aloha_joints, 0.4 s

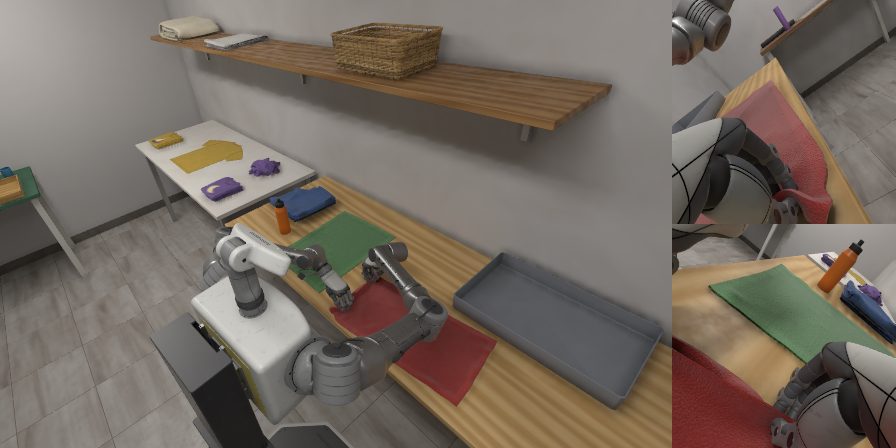R joints 67 15 -65 74 82 -56 -27, 643 148 16, 0 1 -100, 0 100 1, 1, tips 19 49 129, 24 66 134, 6 66 134, -12 65 132. L joints 37 66 -57 129 89 -43 -34, 455 149 15, 0 -18 -98, 0 98 -18, 2, tips 18 -46 131, 25 -63 133, 7 -65 133, -11 -65 131. Torso joints 693. Base. Camera -189 -608 1131, 54 61 -58, 70 -71 -9
[0.643, 1.148, -0.997, 2.250, 1.547, -0.748, -0.595, 0.02, 0.018, -0.046, 0.131, 0.025, -0.063, 0.133, 0.007, -0.065, 0.133, -0.011, -0.065, 0.131, 1.167, 0.263, -1.133, 1.298, 1.434, -0.979, -0.471, 0.01, 0.019, 0.049, 0.129, 0.024, 0.066, 0.134, 0.006, 0.066, 0.134, -0.012, 0.065, 0.132, 0.693, 0.000, 0.000, 0.000]

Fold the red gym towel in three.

[0.638, 1.145, -0.994, 2.246, 1.557, -0.741, -0.607, 0.00, 0.020, -0.068, 0.121, 0.022, -0.049, 0.129, 0.006, -0.057, 0.131, -0.011, -0.061, 0.132, 1.160, 0.266, -1.131, 1.299, 1.435, -0.975, -0.478, 0.00, 0.020, 0.066, 0.122, 0.023, 0.050, 0.128, 0.006, 0.057, 0.131, -0.012, 0.062, 0.132, 0.693, 0.000, 0.000, 0.000]
